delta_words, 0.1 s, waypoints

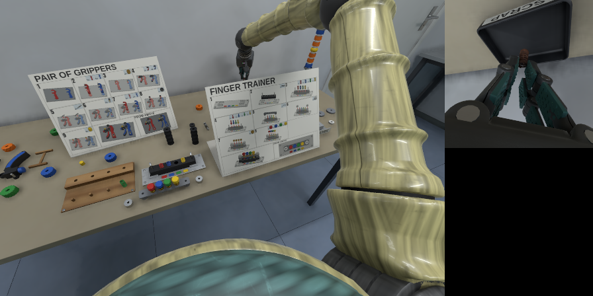R 127 417 987, 12 86 49, -97 -1 25, 13. Base. Head -17 46. Camera 512, 0 72 70, 100 0 0

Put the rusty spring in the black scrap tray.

R down 2 tipaway 0 close 3 B500500500 E504500
